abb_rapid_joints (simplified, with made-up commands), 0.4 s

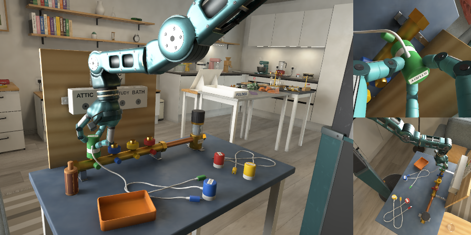R joints 47 43 40 0 -94 1, 466 -412 125, 33 -36 -87, 59 -64 49, 31, tips 0 -21 149, 22 13 150, -22 13 150. Torso joints 813. Base. Camera 388 324 395, -23 -94 -25, -97 22 6
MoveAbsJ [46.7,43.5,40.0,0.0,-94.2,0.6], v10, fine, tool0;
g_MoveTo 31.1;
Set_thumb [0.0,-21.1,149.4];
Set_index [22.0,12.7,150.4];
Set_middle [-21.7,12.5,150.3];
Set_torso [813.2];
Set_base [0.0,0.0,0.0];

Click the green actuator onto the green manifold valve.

MoveAbsJ [46.6,52.9,14.6,0.0,-79.0,0.7], v300, fine, tool0;
g_MoveTo 16.2;
Set_thumb [0.0,10.9,127.4];
Set_index [-21.0,-12.3,113.3];
Set_middle [21.3,-12.5,113.3];
Set_torso [812.1];
Set_base [0.1,0.0,0.0];
